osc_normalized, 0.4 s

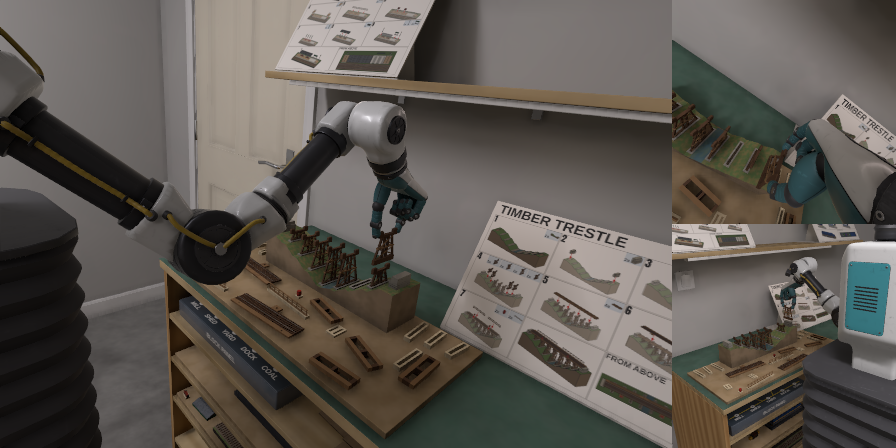R 596 -364 215, -2 7 -100, 99 -10 -3, 33, tips 15 14 124, 15 79 125, 6 45 63, -10 43 56, -22 42 51. Base. Camera -37 -742 462, 74 59 -32, 65 -76 9

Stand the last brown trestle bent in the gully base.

[0.178, 0.326, -0.282, -0.037, 0.000, 0.000, 0.64, 0.000, 0.000, 0.000, 0.000, 0.000, 0.000, 0.000, 0.000, 0.000, 0.000, 0.000, 0.000, 0.000, 0.000, 0.000, 0.000, 0.000, 0.000]
